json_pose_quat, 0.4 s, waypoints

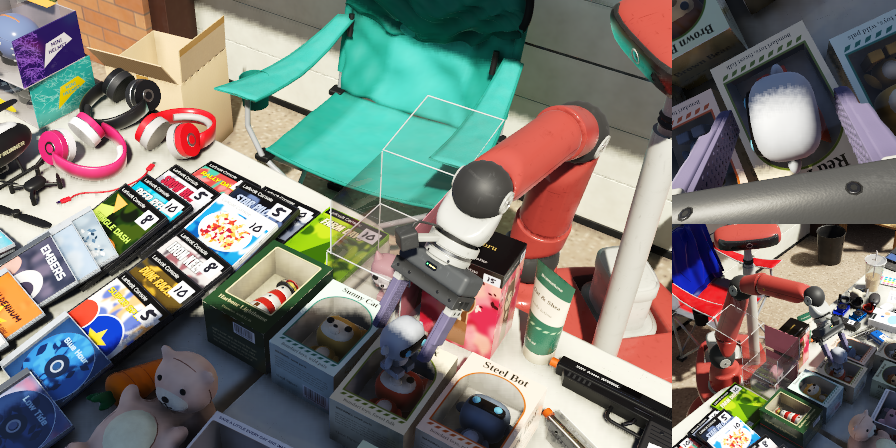R 424 419 899, 50 32 -80, 54 -84 0, 74. Camera 648 1192 1756, -13 -76 -64, -99 17 0
{"arm": {"position": [0.424, 0.419, 0.899], "rotation": [0.089, -0.912, -0.265, -0.300], "gripper": 0.074}}

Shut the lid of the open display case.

{"arm": {"position": [0.407, 0.406, 0.940], "rotation": [0.087, -0.911, -0.261, -0.306]}}
